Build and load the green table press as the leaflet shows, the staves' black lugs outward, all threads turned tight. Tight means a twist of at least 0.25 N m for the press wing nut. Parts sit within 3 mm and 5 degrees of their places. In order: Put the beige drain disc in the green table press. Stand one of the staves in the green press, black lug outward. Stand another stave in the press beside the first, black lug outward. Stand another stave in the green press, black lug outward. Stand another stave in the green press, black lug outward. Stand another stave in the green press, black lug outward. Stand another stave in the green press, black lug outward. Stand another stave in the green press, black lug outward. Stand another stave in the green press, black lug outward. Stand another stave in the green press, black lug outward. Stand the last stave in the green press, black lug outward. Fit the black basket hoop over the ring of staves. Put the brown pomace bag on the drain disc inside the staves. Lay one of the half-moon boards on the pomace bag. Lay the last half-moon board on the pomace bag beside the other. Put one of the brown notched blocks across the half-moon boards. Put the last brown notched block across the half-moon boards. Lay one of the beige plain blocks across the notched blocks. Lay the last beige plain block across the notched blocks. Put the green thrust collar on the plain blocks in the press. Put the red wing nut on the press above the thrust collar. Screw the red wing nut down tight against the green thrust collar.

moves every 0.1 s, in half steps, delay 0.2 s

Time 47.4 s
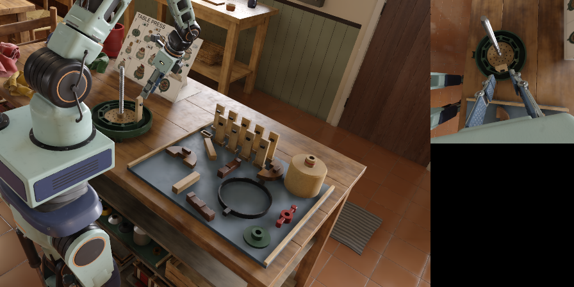C535 R464657551460591516537500593041e464530485

R577506489500566500500
R583508487499570497500
R581506486499570497500
R585506488499572497500
R585506488498570499500
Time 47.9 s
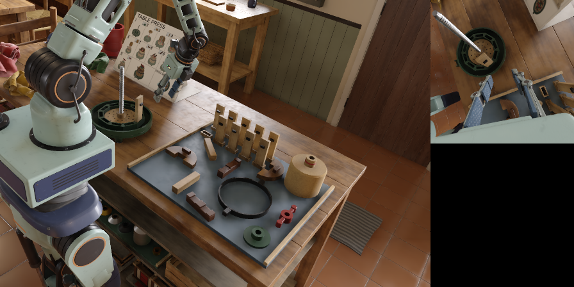C535 R480659548474591531577500564054e466527479

R585506488498570499500
R583506487498570499500
R581506486498570499500e481502522
R583506487498570499500e476508533
R583506487496570498500e477512540
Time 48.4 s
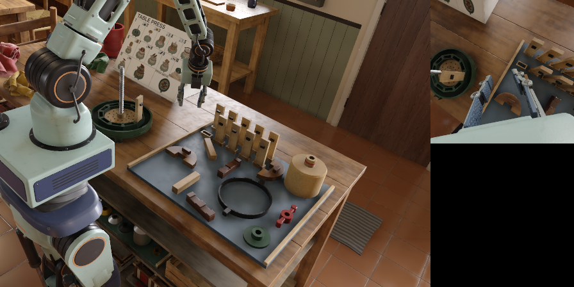C535 R506660544501592539600501495054e465527479

R578506487496566498500e477518546
R564504490498554499500e475518546
R545504492498540499500
R524502496498522499500
hold
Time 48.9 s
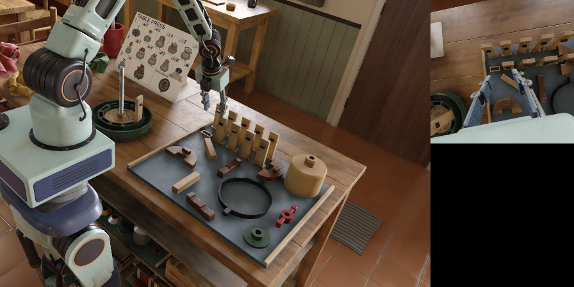C535 R525662541521593531583500444054e460530488

hold
hold
R507524510501500498500
R514548517
R517554516
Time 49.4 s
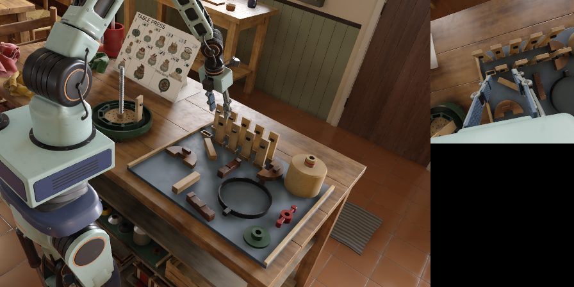C535 R528662541524593528577499437054e459533492

R511540514502500501500
R506520507
hold
R500500500
R498500499500500500460
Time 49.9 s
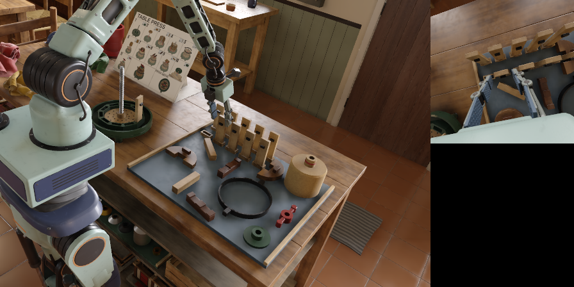C535 R531673544524593529577500436054e465539495

R500500500500500500460
R500500500500500500460
R500500500500500500460
R500500500500500500464
hold
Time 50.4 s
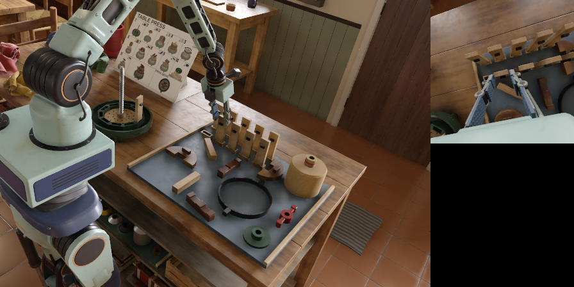C535 R531673544524593529577500436035e466539495

hold
hold
R497472501
R492446503500494500500
R467448509500470500500
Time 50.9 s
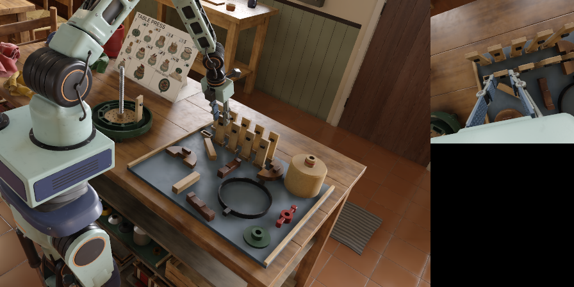C535 R531673544524593529577500436035e466539495

R444468516500444500500
R435480523500432500500
R429484525500428500500e517486468
R429486525502426501500e514492478
R430488523502426501500
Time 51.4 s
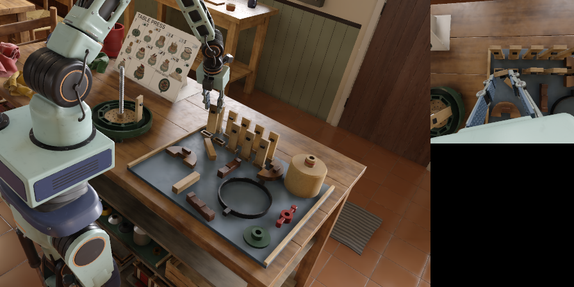C535 R520662547513593535594499466035e464531487

R429488525502426501500
R428488522500428500500
R428488522499426502500
R428488522499428502500
R430488523499428502500
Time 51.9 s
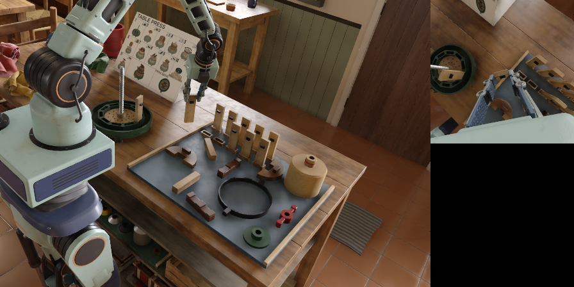C535 R499658554485592535591499540035e467531484

R430488523502428501500
R431488521501430503500
R431488521499428502500
R430488523500428500500e484524539
R430488523500428500500
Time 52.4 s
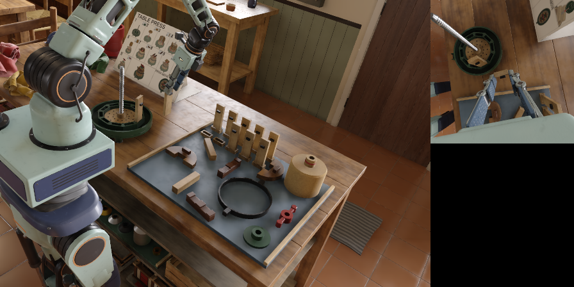C535 R482655560467592520551500586035e468534488

R428488522499428502500
R435496521499434502500
R456522515499454502500
R476544509502474501500
R492536503
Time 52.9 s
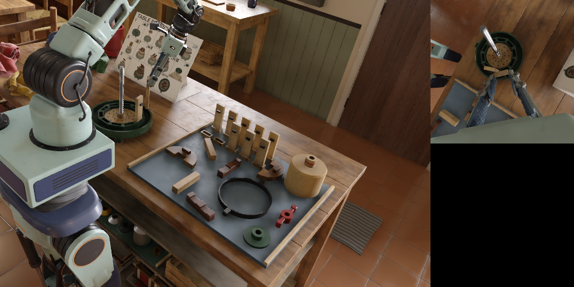C535 R461653566461592493482500598035e463544501

hold
R501498498500500500500
hold
hold
R500504500499500502500
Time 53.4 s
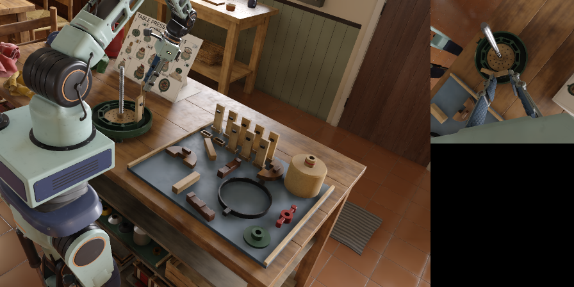C535 R460659567462592490475500597035e464546503

R500506500498500504500
R502508501
R502510501
R500514500
R500516500
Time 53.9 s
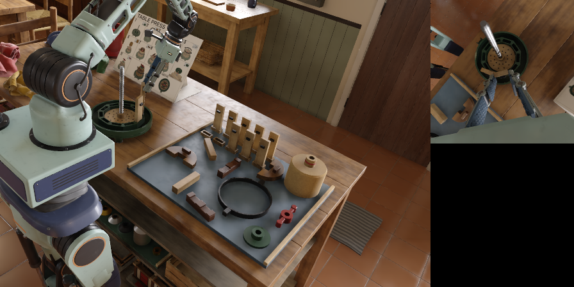C535 R460660567460591489475500597035e465548503

R500512500
hold
hold
hold
hold
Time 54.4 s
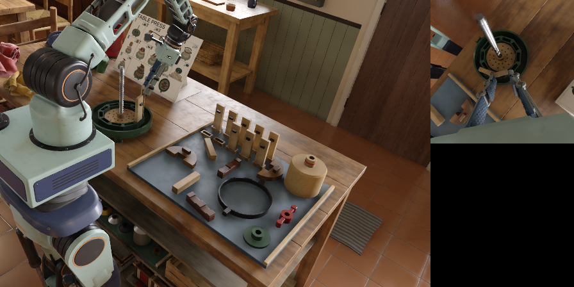C535 R460663567460591489475500597035e465550504

hold
R503498499
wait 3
R500508500
R500518500
R500522500
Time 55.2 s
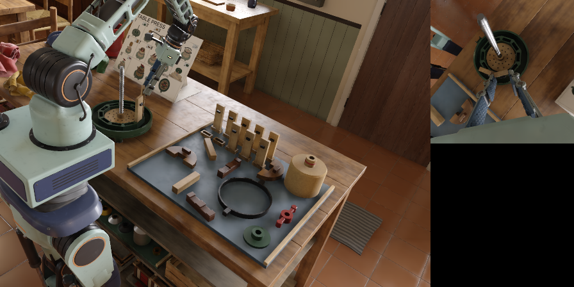C535 R460663567460591490475500597035e466550504

R500520500
R500512500
hold
hold
R503502499500500500510
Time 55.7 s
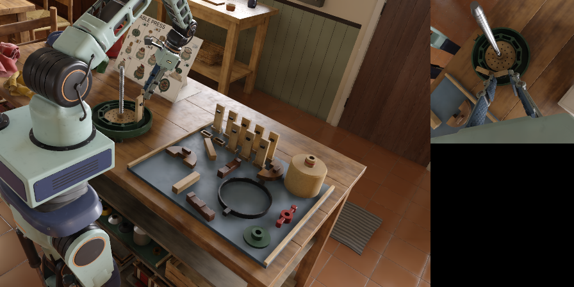C535 R460667567460591489475500597035e466552505

R503502499500500500506
hold
hold
R504488502
R514468504
R519454507
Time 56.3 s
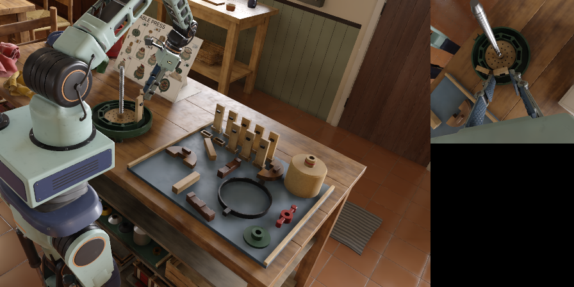C535 R460667567460591490475500597041e466552505

R519454507
R514466504
R508484502
hold
R500500500
